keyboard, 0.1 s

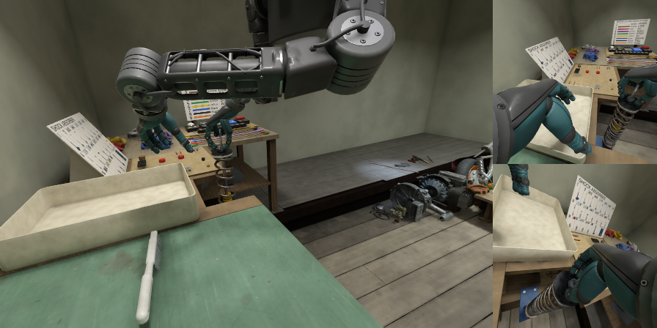R -104 211 772, 0 100 0, -95 0 30, 31, tips 15 23 124, 24 69 125, 7 70 125, -10 40 64. L -193 150 578, 30 87 39, 79 0 -61, 91, tips 15 6 124, 21 -99 125, 4 -100 125, -13 -99 121. Base. Camera 1182, -2 35 94, 100 7 0

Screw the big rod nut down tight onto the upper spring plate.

R> q3
